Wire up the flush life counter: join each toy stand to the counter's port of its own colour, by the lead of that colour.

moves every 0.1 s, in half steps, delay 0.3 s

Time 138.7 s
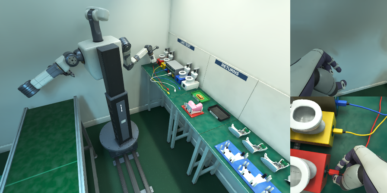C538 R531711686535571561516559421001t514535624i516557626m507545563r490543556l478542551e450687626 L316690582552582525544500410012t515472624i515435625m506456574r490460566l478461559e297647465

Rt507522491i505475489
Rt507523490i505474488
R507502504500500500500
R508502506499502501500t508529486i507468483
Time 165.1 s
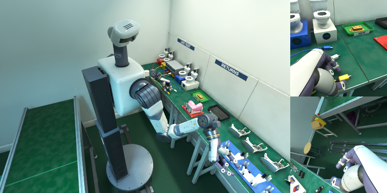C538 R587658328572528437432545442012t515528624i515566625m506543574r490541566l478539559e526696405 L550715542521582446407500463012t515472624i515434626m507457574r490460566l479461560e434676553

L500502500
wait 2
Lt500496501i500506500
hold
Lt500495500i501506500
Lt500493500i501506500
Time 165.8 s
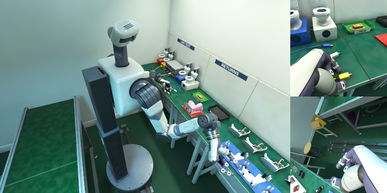C538 R587658328572528437432545442012t515528624i515566625m506543574r490541566l478539559e526696405 L550717542521582446407500463012t515472624i515434626m507457574r490460566l479461560e434677552

Lt500493499i501506500
Lt499496500i500507500
Lt500489496i502511496m500500499r500500499l500500499
Lt501479492i504520491m500500497r500500497l501500497
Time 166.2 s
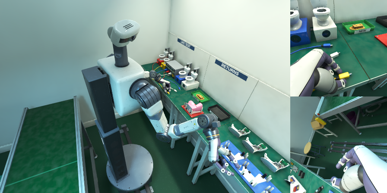C538 R587658328572528437432545442012t515528624i515566625m506543574r490541566l478539559e526696405 L549717542521582446407500463004t516468625i516441626m507457574r490460566l479461560e434677552

Lt502471487i505526486
Lt502474489i503523488m500500497r500500497l501499497
Lt503473489i501526487m500500497r500500497l501499497
Lm500500497r500500497
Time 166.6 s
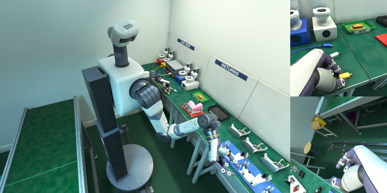C538 R587658328572528437432545442012t515528624i515566625m506543574r490541566l478539559e526696405 L549717542521582446407500463001t516466625i518444626m507457573r490460565l479461558e434677552

L501494501t503477491i505524489m500500497r500500497l500500498
L501480504t503474489i505527487m500500497r500499497l500500498
L501466510500492500500t503477491i504524489m500500497l500500498
L498462518497480500500t502485495i503516494m500500497r500499498l500499498
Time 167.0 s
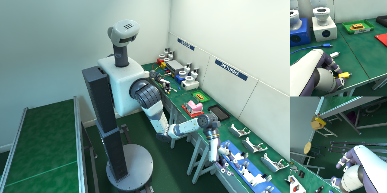C538 R587658328572528437432545442012t515528624i515566625m506543574r490541566l478539559e526696405 L549717542521582446407500463000t515465624i516443626m507457569r490460561l479460555e434677552

L496464527494464503500t502488496i502513495m500500497r500499498
L494468537491452503500
L495472549491446503500m500499498r499499499l500499499
L497476559490444504500r499499499
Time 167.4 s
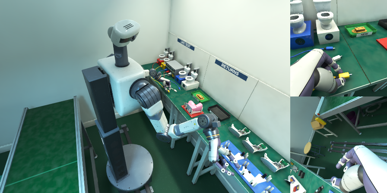C538 R587658328572528437432545442012t515528624i515566625m506543574r490541566l478539559e526696405 L550712544524581447409499458000t515465624i517443626m507456566r490459558l479460552e433676553

L498480566490442504500
L498484575490442504500t503486496i502515495r500499499
L497488579490442504500t503484495i502517493
L499490585490442504500t503481493i503520491r500499500
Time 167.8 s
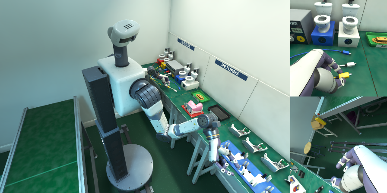C538 R587658328572528437432545442012t515528624i515566625m506543574r490541566l478539559e526696405 L549707553539579453428494431002t515465624i517443626m507456563r490458556l478458551e430678550

L501492586490442504500t503478492i504522490
L504496589491444506500t503475490i504524489
L505500588491444506500t504473488i504526487
L508504585491442506500
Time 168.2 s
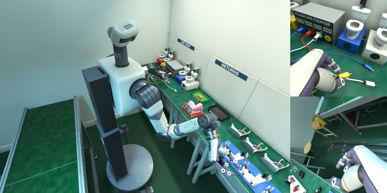C538 R587658328572528437432545442012t515528624i515566625m506543574r490541566l478539559e526696405 L549704569553578466460487409002t516466624i517443626m507455563r490457556l478458551e434682546

L511508579491442503500
L514514574491442503500t503474489e574496492
L518518561493448504500e571490495
L519520548493458504500
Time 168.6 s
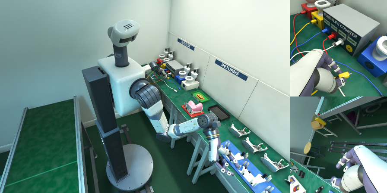C538 R587658328572528437432545442012t515528624i515566625m506543574r490541566l478539559e526696405 L550704587560578482497480402001t516465624i516444625m507455563r490457556l478458551e444683544

L520522531496474504500
L517524523499486501500t503477491i505523490
L514520514t502485495i503515494
Lt501488496i502512495m500499500
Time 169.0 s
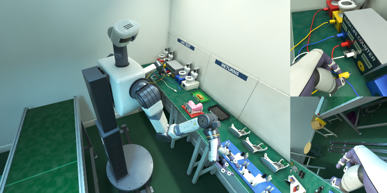C538 R587658328572528437432545442012t515528624i515566625m506543574r490541566l478539559e526696405 L553707600562578499531475408001t516465624i516444625m507455563r490457556l478458551e457682543

hold
Li502513495
hold
L500500500
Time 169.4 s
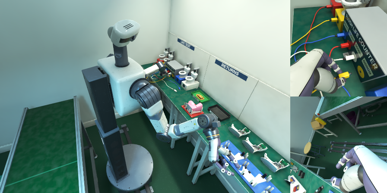C538 R587658328572528437432545442012t515528624i515566625m506543574r490541566l478539559e526696405 L556711603561579502536474410002t516465624i516443626m507455563r490457556l478458551e462681542

L510500501499500501500
L517500503
L524498504499502504500
L523500506499502504500
L520500506
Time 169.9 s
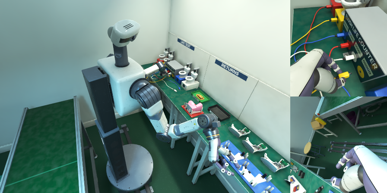C538 R587658328572528437432545442012t515528624i515566625m506543574r490541566l478539559e526696406 L556710603561579502536474410002t516466624i516443625m507455563r490457556l478458551e462681542

L514500506
L510498504
L507498504
L507500501
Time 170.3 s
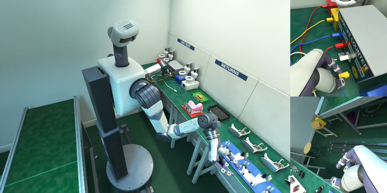C538 R587658328572528437432545442012t515528624i515566625m506543574r490541566l478539559e526696405 L561711604560580501536474410002t516466624i516443625m507455563r490457556l478458551e467678543

L507500501
L507500501500498500500
L510500501499494501500
L511500500499490501500t501487496i502515495
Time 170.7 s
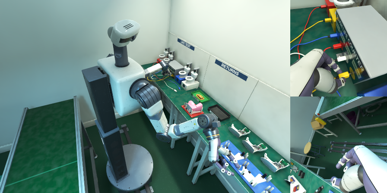C538 R587658328572528437432545442012t515528624i515566625m506543574r490541566l478539559e526696406 L562710605560580501536474410002t516466624i516443625m507455563r490457556l478458551e469677543

L513498499500488503500t502484495i503518493
Lt503482494i504520492
Lt503479492i504523490
Lt504477491i504526488
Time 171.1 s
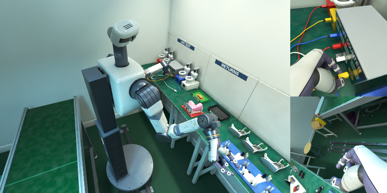C538 R587658328572528437432546442012t515528624i515566625m506543574r490541566l478539559e526696406 L563710605559581502539474412002t515465624i516443626m507455563r490457556l478458551e472676543

Lt505475490i501528486
Lt506475490
Lt507475490i505527487
hold
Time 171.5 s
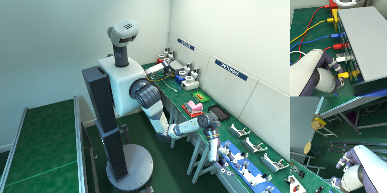C538 R587658328572528437432545442012t515528624i515566625m506543574r490541566l478539559e526696406 L564710605558581505543475413001t514464624i518443626m507455563r490457556l478458551e474676542

Lt507473489i505528486
L504502499499496501500t508467484i507534481
L506502500499490501500t508466483i507535480
L509502497497488503500
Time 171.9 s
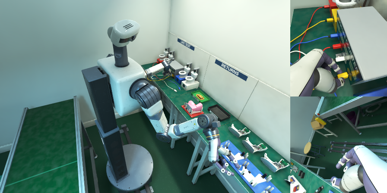C538 R587658328572528437432546442012t515528624i515566625m506543574r490541566l478539559e526696405 L564710605558581505543475413001t514465624i516443626m507455563r490457556l478458551e474676542

L511502497499486504500
L513502499499486504500
L516502499500486503500
L517502500499486501500
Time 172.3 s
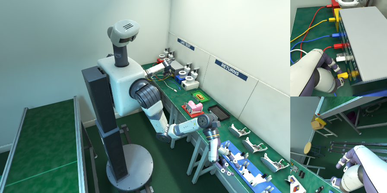C538 R587658328572528437432546442012t515528624i515566625m506543574r490541566l478539559e526696405 L564710605557582507547474416000t514464624i516443626m507455563r490457556l478458551e476675542

L520502500499486501500
L523502500497486503500t512467484i508534480
L525504500499488504500
L525504500500492503500t508467484
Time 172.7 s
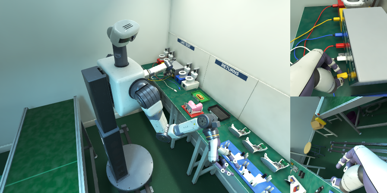C538 R587658328572528437432546442012t515528624i515566625m506543574r490541566l478539559e526696406 L565710605554583512556475421000t512464624i516443626m507455563r490457556l478458551e480673541

L524504502500496500500
hold
hold
hold
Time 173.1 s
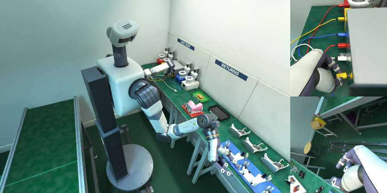C538 R586658328573528437432546442012t515528624i515566625m506543574r490541566l478539559e526696406 L566710605550585515563476426000t510462623i516442626m507455563r490457556l478458551e485669540

hold
L504504499501514496500
L496504501501526493500
L490504504503530492500
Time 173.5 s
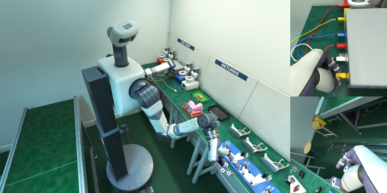C538 R586658328572528437432546442012t515528624i515566625m506543574r490541566l478539559e526696406 L567710606550585516564476427000t508460622i516441626m507454563r490457556l478458551e486669540

L490504504501524493500
L491504503501516496500
hold
hold
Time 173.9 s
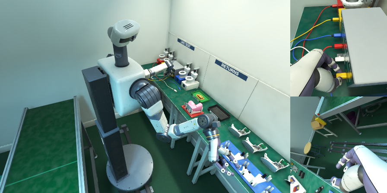C538 R587658328572528437432545442012t515528624i515566625m506543574r490541566l478539559e526696405 L566710606554583510554475419000t510461623i516441626m507455563r490457556l478458551e480672541

hold
Lt505475489i505528487
Lt502491497i502510497
Lt500501500i499499500
Lt500503500i499497500
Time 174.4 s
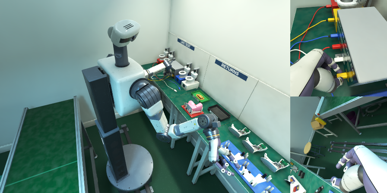C538 R587658328572528437432545442012t515528624i515566625m506543574r490541566l478539559e526696405 L566710606557582507547475416000t511462623i516442626m507455563r490457556l478458551e477674541

Lt500504500i499495500
Lt502508500i499492499m500502504r500502503l500501504
Lt503508500i499495499m500501504r500501503l500501503
Lt503504501m500500505r500502507l501502506
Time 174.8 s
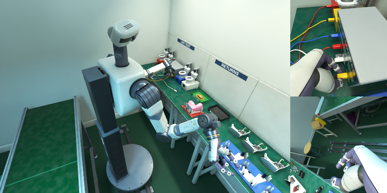C538 R587658328572528437432545442012t515528624i515566625m506543574r490541566l478539559e526696405 L565710606557582507547475416003t511465624i516440626m507454563r490457556l478458551e477674542

Lm500500503r500500504l500501503
Li500501500m500502505r500500504l500500503
L499496499t501499500r500500502l500500502
L486482491500502500500m499501504r500500502
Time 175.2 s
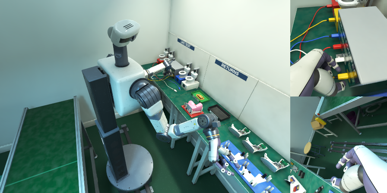C538 R587658328572528437432545442012t515528624i515566625m506543574r490541566l478539559e526696406 L565711606557582507548475416014t514473624i515433625m507456567r490459560l478460555e477674542

L475468483501508499500e463516508
L473458467506530497500r500501501l501500501e435524514
L479456453510556496500m500499501r500501501
L493464436511572494500m500499501r500501501
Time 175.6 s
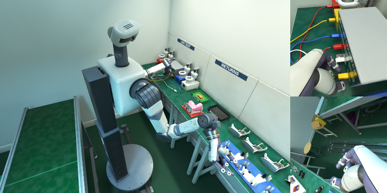C538 R587658328572528437432545442012t515528624i515566625m506543574r490541566l478539559e526696405 L564709605556582507547475416012t515472625i515434625m507458572r490459564l478460558e476675542

L508472428513576493500m500499501
L522484422513576493500m500499501
L530492422513578493500
L537504424513576493500e474490522
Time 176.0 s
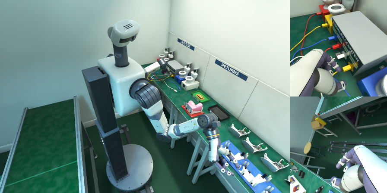C538 R587658328572528437432545442012t515528624i515566625m506543574r490541566l478539559e526696405 L560701597559581494519479404012t515472624i515434625m506457573r490460565l479461559e462679544

L543512427513576493500
L544524434513576493500
L543528441513574493500
L534532455511564494500
